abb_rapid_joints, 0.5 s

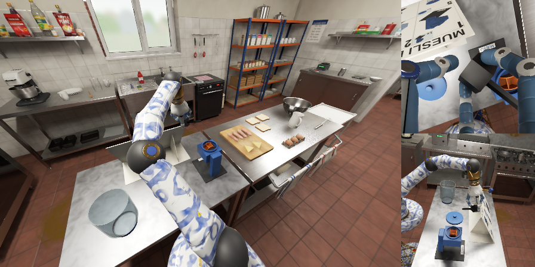R joints 147 -51 88 68 54 88 97, 609 -116 314, 23 -19 -95, -74 -67 -5, 36, tips 0 -22 144, 26 11 146, -25 10 145. Torso joints 576. Base. Camera 16 108 714, 69 -39 -61, -49 -87 0
MoveAbsJ [147.1,-51.0,87.9,68.1,54.1,87.5,97.5], vmax, fine, tool0;
g_MoveTo 35.8;
Set_thumb [0.0,-21.8,143.7];
Set_index [26.4,11.1,145.7];
Set_middle [-25.3,10.1,145.2];
Set_torso [575.8];
Set_base [0.0,0.0,0.0];

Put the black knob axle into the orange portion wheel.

MoveAbsJ [155.2,-58.2,90.5,79.4,67.5,67.1,109.9], vmax, fine, tool0;
g_MoveTo 20.8;
Set_thumb [0.0,-21.4,143.3];
Set_index [15.3,8.7,142.1];
Set_middle [-15.1,8.9,142.1];
